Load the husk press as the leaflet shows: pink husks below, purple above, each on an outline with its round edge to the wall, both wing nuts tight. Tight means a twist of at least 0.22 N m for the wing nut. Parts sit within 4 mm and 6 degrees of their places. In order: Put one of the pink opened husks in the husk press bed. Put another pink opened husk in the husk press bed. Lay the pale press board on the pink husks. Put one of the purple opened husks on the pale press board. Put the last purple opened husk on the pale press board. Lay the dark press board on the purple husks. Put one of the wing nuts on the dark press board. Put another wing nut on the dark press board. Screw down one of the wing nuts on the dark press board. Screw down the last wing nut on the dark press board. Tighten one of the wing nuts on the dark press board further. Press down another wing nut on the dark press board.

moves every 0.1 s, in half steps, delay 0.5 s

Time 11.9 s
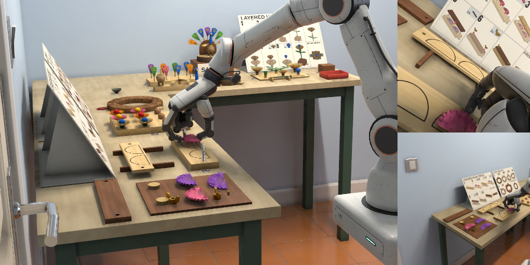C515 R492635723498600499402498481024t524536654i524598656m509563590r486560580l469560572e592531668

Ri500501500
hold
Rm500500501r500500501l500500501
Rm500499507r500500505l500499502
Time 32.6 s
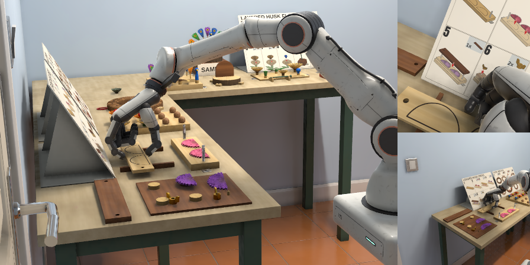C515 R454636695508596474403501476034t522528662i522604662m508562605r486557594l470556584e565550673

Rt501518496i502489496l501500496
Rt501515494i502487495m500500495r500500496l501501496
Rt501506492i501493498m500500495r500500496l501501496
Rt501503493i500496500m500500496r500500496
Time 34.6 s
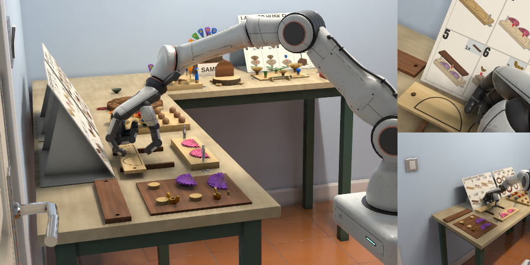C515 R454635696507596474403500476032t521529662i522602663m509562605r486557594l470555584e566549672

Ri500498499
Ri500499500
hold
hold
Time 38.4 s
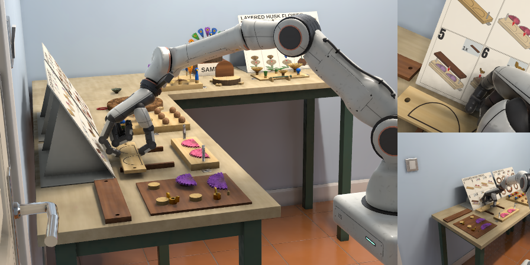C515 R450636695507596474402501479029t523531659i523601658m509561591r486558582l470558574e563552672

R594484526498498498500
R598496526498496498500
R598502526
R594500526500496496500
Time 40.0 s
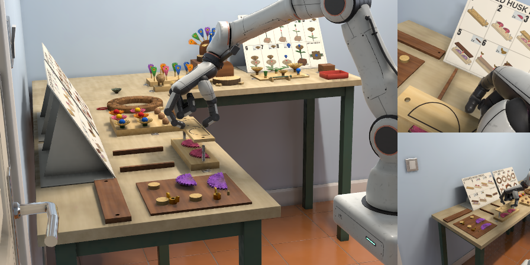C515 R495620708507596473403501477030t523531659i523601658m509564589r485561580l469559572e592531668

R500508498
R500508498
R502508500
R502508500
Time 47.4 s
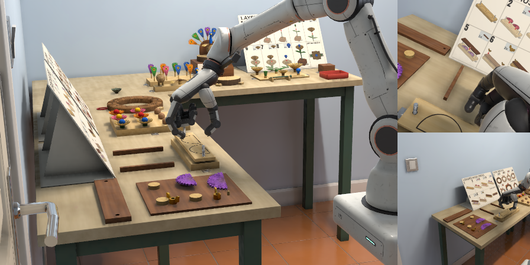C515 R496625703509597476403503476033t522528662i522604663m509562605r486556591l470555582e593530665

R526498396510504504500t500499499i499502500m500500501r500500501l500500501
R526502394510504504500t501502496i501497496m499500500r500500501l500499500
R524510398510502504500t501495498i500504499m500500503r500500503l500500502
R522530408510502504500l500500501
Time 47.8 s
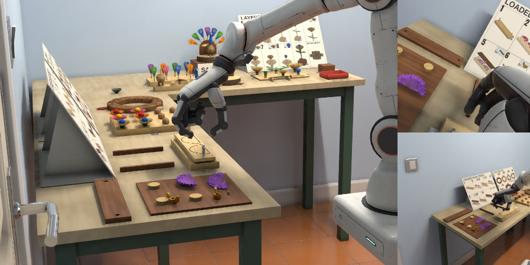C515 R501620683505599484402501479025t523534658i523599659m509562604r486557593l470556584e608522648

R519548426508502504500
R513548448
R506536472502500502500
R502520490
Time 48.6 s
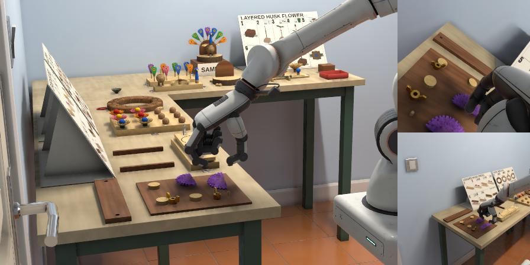C515 R510630643499600500401499484026t524533655i524600656m509562606r486557594l469556584e634522636

hold
R498500502
hold
hold
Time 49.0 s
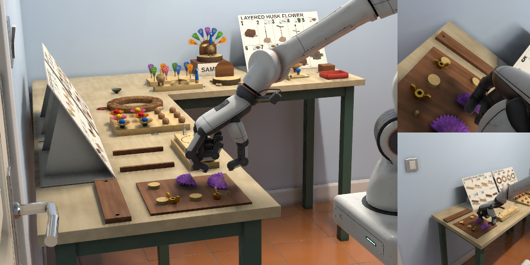C515 R510632643499600500401499484026t524533655i524600656m509562606r486557594l469556584e634522637

R500500500
hold
hold
hold
hold
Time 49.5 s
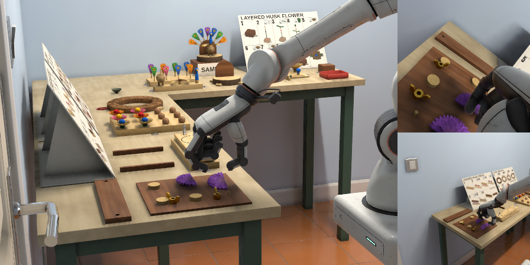C515 R510632643499600500401499484026t524533655i524600656m509562606r486557594l469556584e633522637

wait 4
R500508498506502498500
R498516496514504496500
R496522494520504496500
R496524494520502498500
R496520494512500498500
R498514498
R500508500
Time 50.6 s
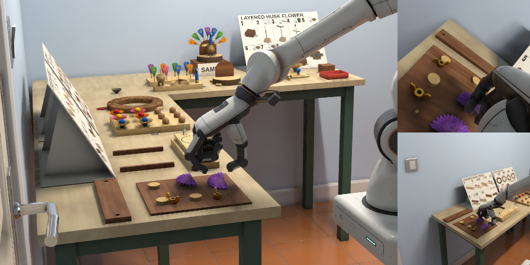C515 R510633643500600503401500485026t524533655i524600656m509562606r486557594l469556584e633522637

hold
hold
Rt500506500i500497500
Rt500508500i500495500
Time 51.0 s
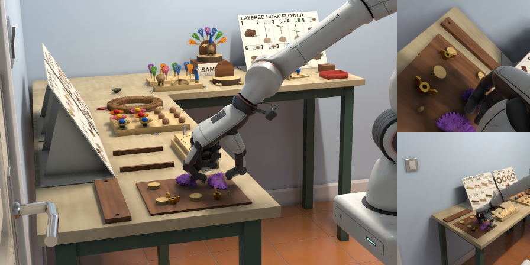C515 R509638642502599514401504486026t524533655i524600656m509562606r486557594l469556584e630521638

Ri500495500
Rt500499500i500499500
Rt500501499i500497499m500500498r500500499l501500499
Rt501503498i501495497m500499495r500500496l501501496
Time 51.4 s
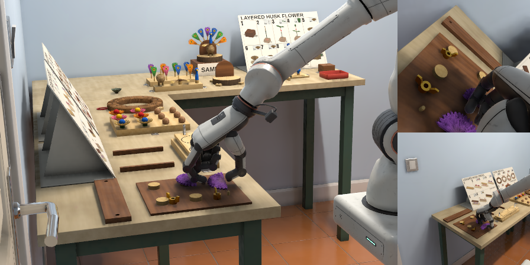C515 R509639642502599514401504486026t524533655i524600656m509562606r486557594l469556584e629521638

Ri501496498
Rt501505498i501495498m500500495r500500496l501501496
Rm500500495r500500496l501501497
Rm500500496r500500496l501501497
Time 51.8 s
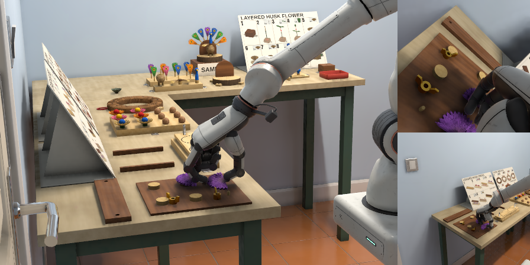C515 R509639642502599514401504486021t524537655i524597657m509562605r486557594l469556584e629521638

Rm500500496r500501496l500501497
R500496502m500500496r500501496l500501497
R500476506m500500496r500501496l500501497
R498450512m500501496r499501496l500501497
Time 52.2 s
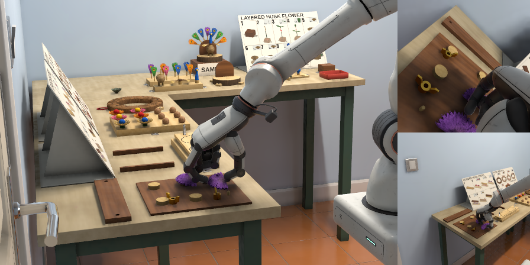C515 R509639642502599514401504486021t524537655i524596656m509561599r486557589l470557580e629521638

R496428526498498500500
R493422544496496500500m500502498r499502498l500501498
R487440568494496500500
R481464586494498500500
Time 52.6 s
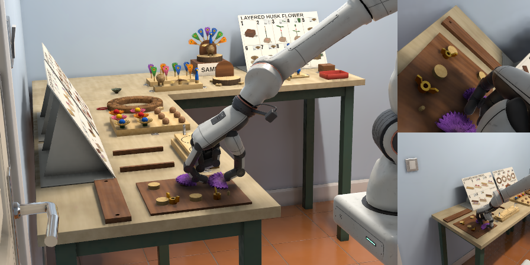C515 R509638642502599514401504486021t524537655i524596656m509561593r486558584l470558576e629521638

R478486598494498500500
R478496600496496500500
R478500600498496500500
R480500598498498500500
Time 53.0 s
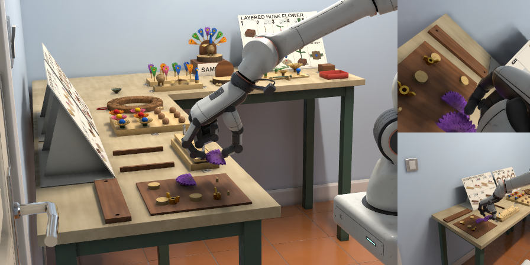C515 R508623649501599512401503484022t524537655i524596656m509563590r486560580l469560573e635522637

R480500600498498500500
R480500600496498502500
R478500598496498502500
R480500598498498500500
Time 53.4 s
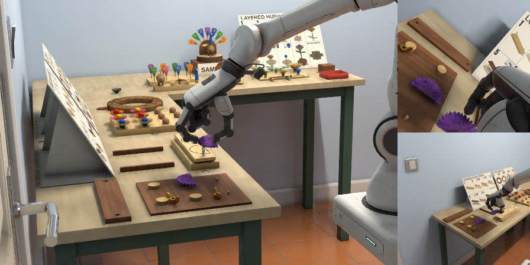C515 R503620670500600508402502481022t524537655i524596656m509563589r485560580l469560572e625521637

R480502598498498500500
R480508596498496502500
R481524588498496502500
R485536572498498502500
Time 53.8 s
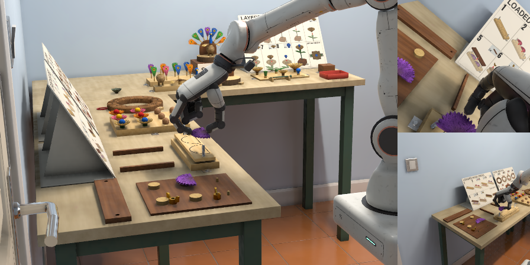C515 R498620692500600504402500479022t524537655i524596656m509563589r485560580l469560572e612522645

R489536550
R496526526500500500500
R500512508
hold
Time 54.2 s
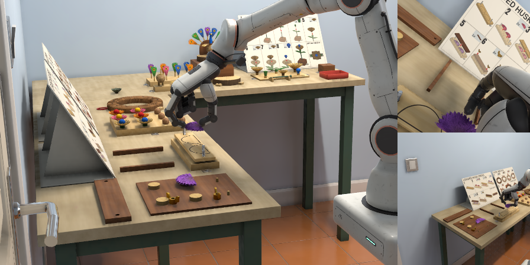C515 R493621713499600501403499476022t524537655i524596656m509563589r485560580l469560572e600526658

R502496498
hold
hold
hold
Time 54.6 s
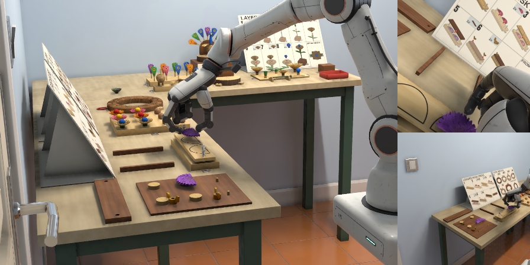C515 R491629723500600499403499475022t524537655i524596656m509563589r485560580l469560572e592531668

hold
R502498496
hold
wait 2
R500508500500502502500
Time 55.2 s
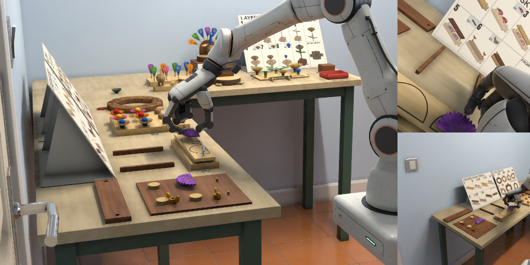C515 R491629723499600500403499475022t524537655i524596656m509563589r485560580l469560572e592531667

R500518500500504502500
R502520500
R502516500t500504499i500497499r500501499
Rt500501500i500499500
Rt500499500i500501500r500499500
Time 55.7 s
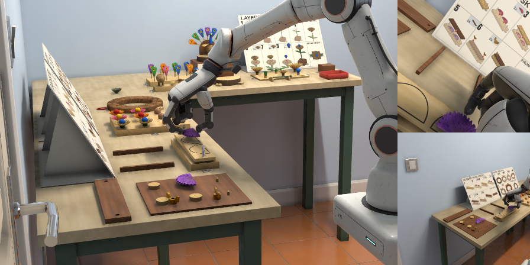C515 R491629723499600500403499475022t524537655i524596656m509563589r485560580l469560572e592531667

Rt500498500r500499500
R502498498t500497500i500503500
Rt500497500i500503500m500499506r500500505l500499502
Rm500499508r500499505l501496505
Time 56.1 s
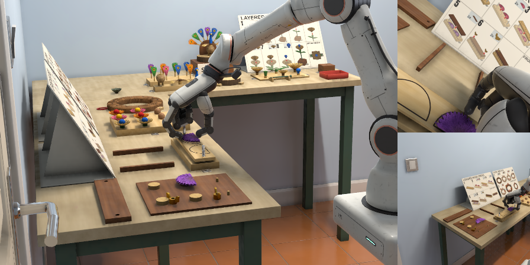C515 R491633723498600500403498477022t524537655i524596656m509563589r486560580l469560572e592531668

Rm500500509r500498510l501498505
Rm500500508l501498508
Rm500499507r500499506
Rr500500503l501499505
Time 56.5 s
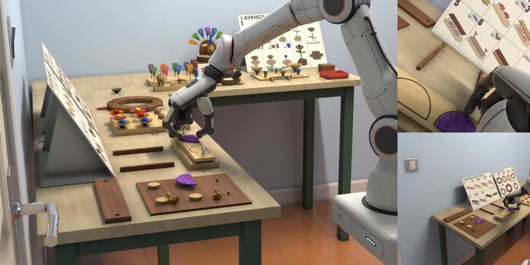C515 R491633723498600500403498477024t524535655i524598656m509563589r486560580l469560572e592531668

Rm500500502r500500503
Rm500500501l500500502
R502494498l500500501
R500472492
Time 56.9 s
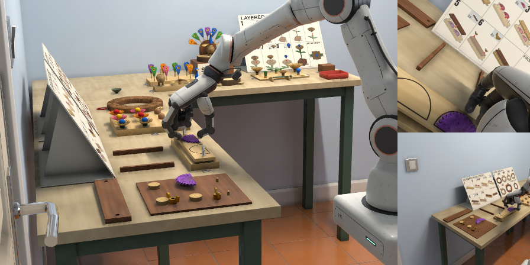C515 R491633723498600500403498477027t524533655i524600656m509562600r486557590l469557579e592531668

R500450480
R501440452
R501444426
R500464408
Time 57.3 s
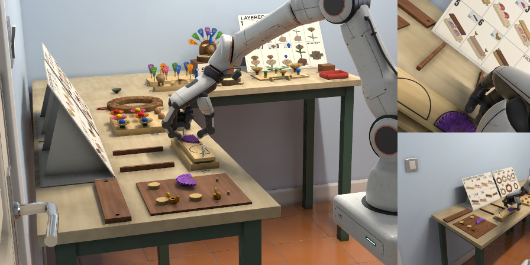C515 R491633723498600500403498477027t524533655i524600656m509562605r486557594l470556584e592531668

R498486396
R498500394
R498500394
R500498396
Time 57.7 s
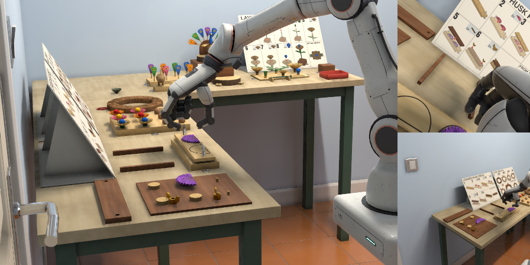C515 R491623716498600500403498477026t524533655i524600656m509561605r486557594l470556584e595528663

R500498396
R500498394
R500498396
R498504396
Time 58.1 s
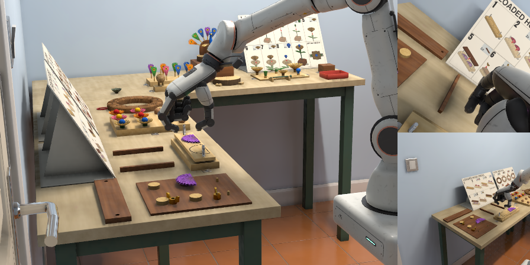C515 R491620693498600500403499477026t524533655i524600656m509561605r486557594l470556584e603524652

R498514400
R500534410498498502500
R499550426
R501548452
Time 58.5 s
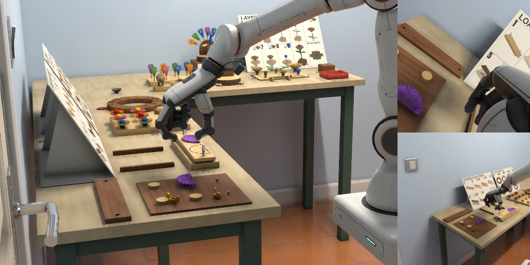C515 R490620670499600501403499477026t524533655i524600656m509561605r486557594l470556584e610522644

R500534478
R500516492
R500504498
hold
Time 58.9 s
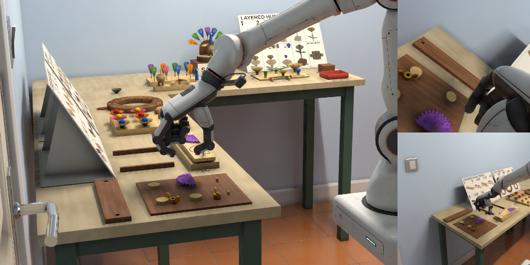C515 R490625649499600501403499477026t524533655i524600656m509561605r486557594l470556584e614521640

hold
hold
hold
R502500502
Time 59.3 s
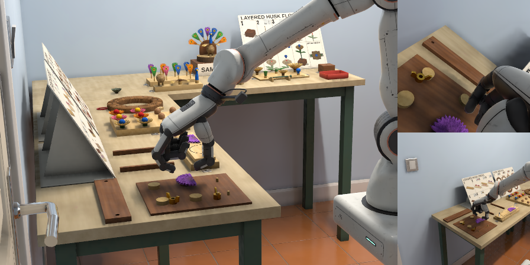C515 R489632644498600500403498476026t524533655i524600656m509561605r486557594l470556584e612521640

hold
hold
hold
R500512500500502500500
R500526500500504500500
